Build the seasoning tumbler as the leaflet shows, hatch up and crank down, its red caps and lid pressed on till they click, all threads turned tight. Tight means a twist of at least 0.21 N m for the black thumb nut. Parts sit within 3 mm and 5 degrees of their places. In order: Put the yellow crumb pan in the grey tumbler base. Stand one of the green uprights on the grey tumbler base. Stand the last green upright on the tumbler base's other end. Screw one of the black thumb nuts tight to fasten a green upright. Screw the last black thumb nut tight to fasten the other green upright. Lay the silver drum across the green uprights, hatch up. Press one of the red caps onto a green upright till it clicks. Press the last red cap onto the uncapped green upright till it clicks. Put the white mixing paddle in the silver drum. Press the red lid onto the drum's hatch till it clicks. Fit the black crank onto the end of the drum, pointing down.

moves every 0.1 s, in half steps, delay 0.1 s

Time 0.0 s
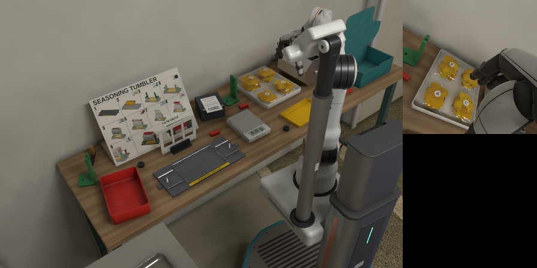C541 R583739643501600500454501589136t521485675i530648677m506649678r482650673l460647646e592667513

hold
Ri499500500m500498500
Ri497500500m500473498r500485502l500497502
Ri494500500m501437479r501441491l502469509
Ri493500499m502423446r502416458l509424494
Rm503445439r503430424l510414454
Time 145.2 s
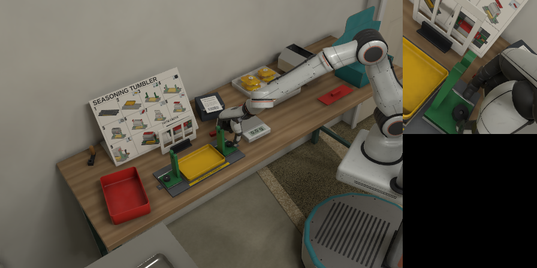C541 R510791576492599491429501571021t518534677i529596678m500559602r483557594l468555584e632676558

R491500479t505508499m500502503
R511500478t504510499m500501501
R514498484t503508499l502500500
Rt500502500m500501501
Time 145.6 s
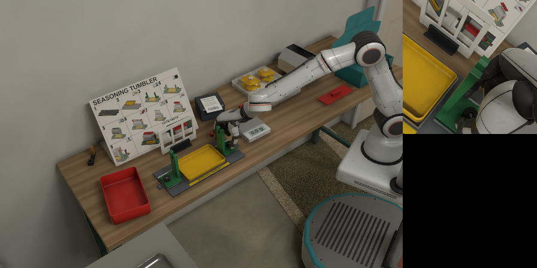C541 R508791573492599491429500571017t522540677i530597678m500559603r483557594l468555584e632676558

R501502496t499498500m500502503
Rt498497500m500501502
Rt499497500m500502503
Rm500501501
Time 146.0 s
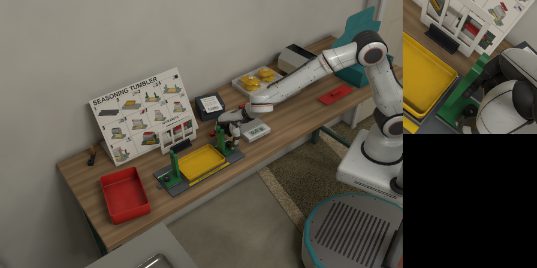C541 R509791572492599491429500571016t522541676i530597678m500559603r483557594l469556584e632676557

hold
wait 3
R504500499505500495500m500502503
R506500503509500491500m501501501
R508500503511500489500
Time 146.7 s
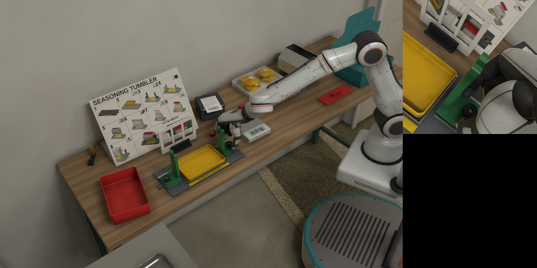C541 R510791573495600494429500571017t521539676i530597678m500560603r483557594l469556584e631676557

R508502503511500489500
R504502499507500493500i499497500
R502502498504500498500m500501502
hold
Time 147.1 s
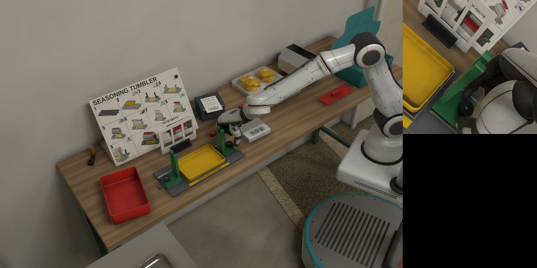C541 R511791574500600499430501571017t521539676i530596679m501560602r483557594l469556584e630677556

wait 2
Rt500504500i497498499m502502503
Ri496498499m503502503r501500500
Rt500504500i495498499m504502503
Rt500504500i496499500m503502502
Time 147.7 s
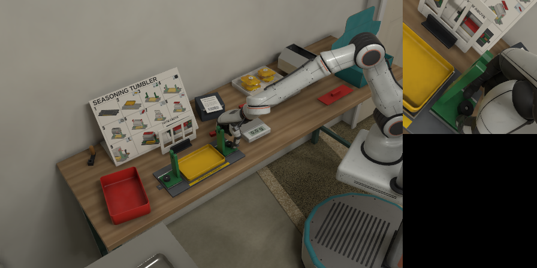C541 R511791574500600500430500571015t522542677i528597678m503560604r484557594l469555584e630677556

Rt500499500i497498500m503502502r501500500
Ri498498500
Ri498496500
Ri498496500m501501500
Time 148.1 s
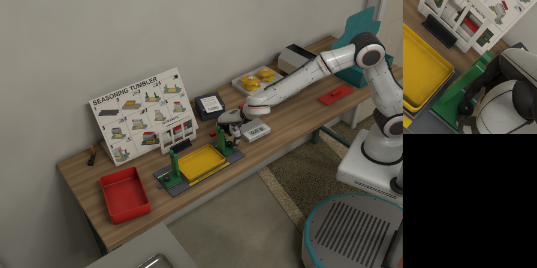C541 R511791574500600500430500571016t521542677i524597678m507561605r485557594l470555584e630677556

Ri498495500
Ri499494499
Ri499494499m501500501
Ri500494500
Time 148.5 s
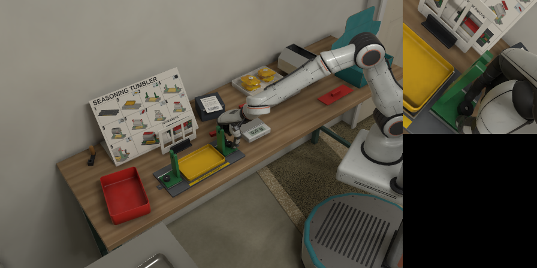C541 R511791574500600500430500571013t521542677i522591679m508562605r485557594l470555584e630677556

Rt500504499i499496499m501500500r501500499
Rt500508498i500492497m500500496r501500496l501501497
Rt501512497i501488496l501501496
Rm500500495r500500496
Rm500500495r500500496l501501496
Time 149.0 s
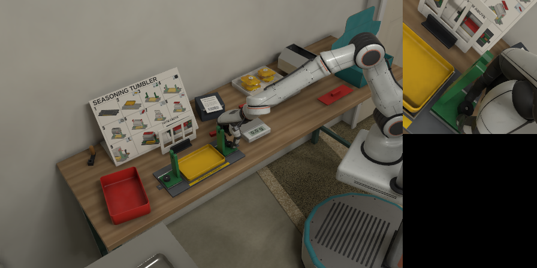C541 R511791574500600500430500571011t521544676i522590678m509562602r486557590l470556581e630677556

Rr500500496
Rm500500496r500500496l501501497
Rm500500496r500501496l500501497
hold
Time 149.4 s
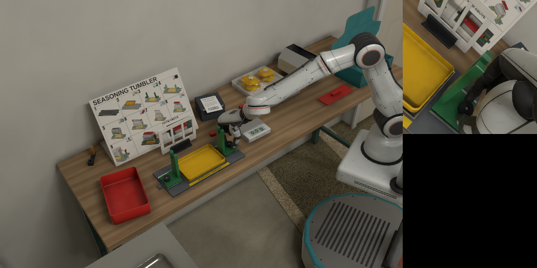C541 R511791574500600500430500571011t521544676i522590678m509562596r486557585l470558577e630677556

Rm500500496r500501496l500501497
Rm500500496r499501496l500501497
hold
Rm500501497r499502498l500501498
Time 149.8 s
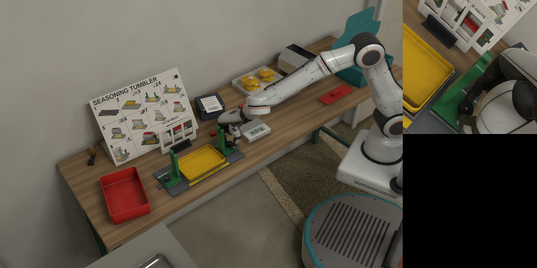C541 R511791574500600500430500571011t521544676i522590678m509562591r486558581l469559573e630677556

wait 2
Rt501506498i501494498m500499503r500499502l500499502
Rt500496500i500504500m500499504r500498503l501499503
Rt498495500i502505500m500499505r500498504l501499503
Rt491497500i508502500m500500504r500499504l501499503
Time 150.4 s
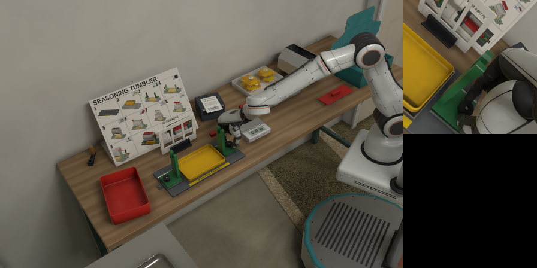C541 R511791574500600500430500571012t522543676i522591678m509562592r486558582l469559574e630677556

Rt484503500i515497500m500500504
Rt482508500i517492500r500500503l500500502
Rt488510500i512491500m500500502
Rt498511500i503490499m500500502r500500502l501500502
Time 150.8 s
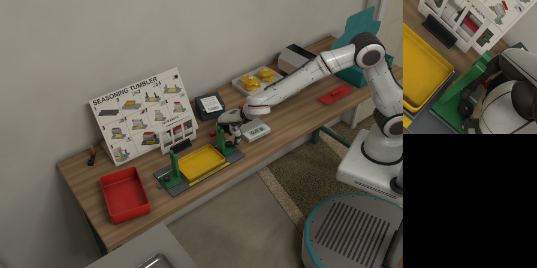C541 R511791574500600500429500571012t506543676i537590678m509562597r486557586l469558577e630677556

Rt507512499i495488497
Rt510513498i492487496r500500501
Rt511508500i494491498m500500501r500500501
Rt512507499i495492497
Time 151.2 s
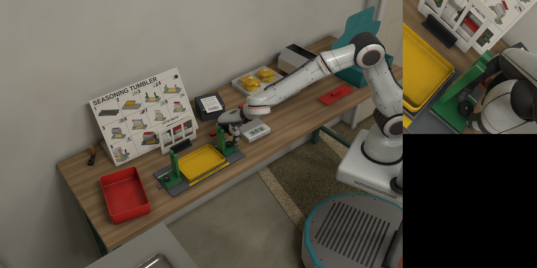C541 R511791574500600500429500571000t503552676i538582677m509562599r486557588l470558579e630677556

Rt513507499i495492497l500500501
Rt513508497i493492496m500500501
Rt513508497i492492496r500500501
Rt513510496i492491496
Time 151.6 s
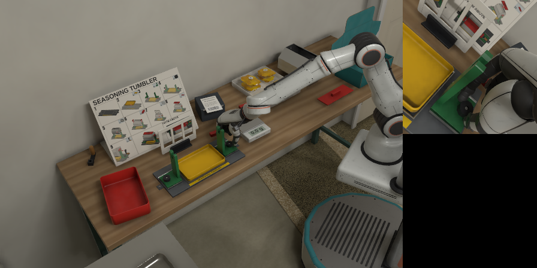C541 R511791574500600500429500571004t510548677i534585678m509562600r486557589l469558580e630677556

Rt513511496i493490496
Rt511512496i494489496
Rt510513496
Rt503498500i497502500
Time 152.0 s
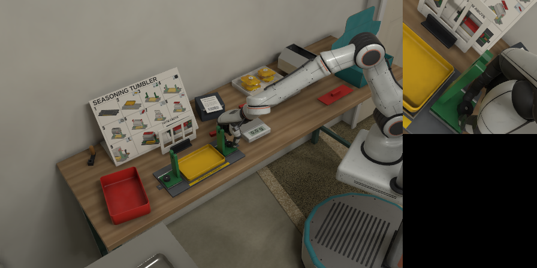C541 R511791574500600500430500571009t520545676i523588678m509562600r486557589l469558580e630677556

Rt501495500i499505500
Rt500495500i500506500
Rt494497500i505503500
Rt487501500i512499500
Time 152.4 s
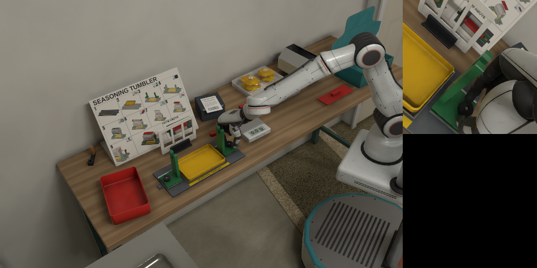C541 R511791574500600500429500571016t521540676i522593678m509562600r486557589l469558580e630677556

Rt482507500i517493500
Rt485509500i515491500
Rt494510499i507491499
Rt504512499i498489498
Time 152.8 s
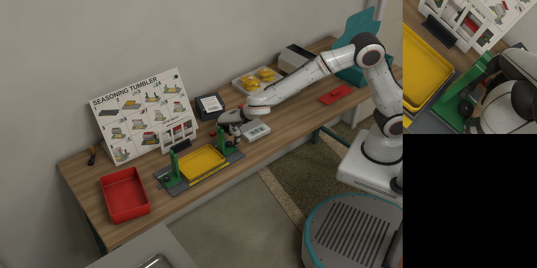C541 R511791574500600500429500571006t502547676i541586678m509562600r486557589l469558580e630677556

Rt510513499i493487497
Rt511508500
Ri495493498
Rt511506499i494493497
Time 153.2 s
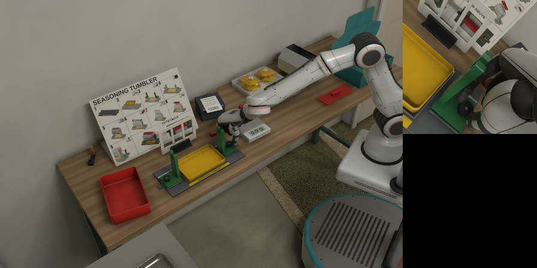C541 R511791574500600500430500571000t505553676i538581677m509562600r486557589l469558580e630677556

Rt512506498i493493497
Rt514507497i493493496
Rt514508497i493492496
Rt515510496i493491496
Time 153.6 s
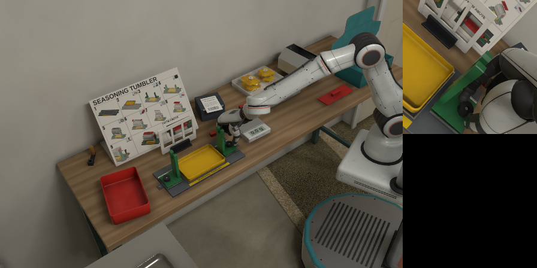C541 R511791574500600500429500571004t509548676i532585678m509562600r486557589l469558580e630677556

Rt514511496i493490496
Rt513512496i494489496
Rt507498500i495502500
Rt506496500i498505500
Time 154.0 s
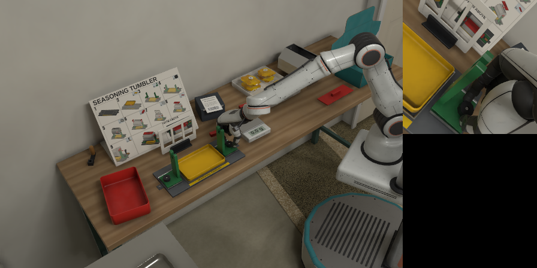C541 R511791574500600500429500571008t516545676i524588678m509562600r486557589l469558580e630677556

Rt504494500i500506500
Rt498496500i503504500
Rt489499500i509501500
Rt483505500i515495500
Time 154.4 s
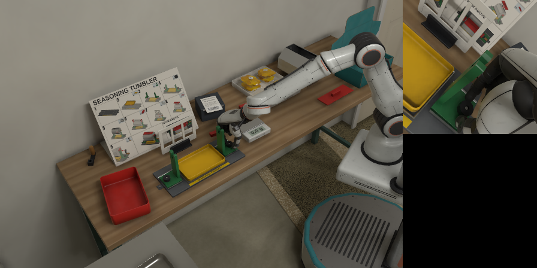C541 R511791574500600500429500571017t521540676i523594678m509562600r486557589l469558580e630677556

Rt482509500i516491500
Rt490510500i510491500
Rt500511500i501490499
Rt509513499i495488497
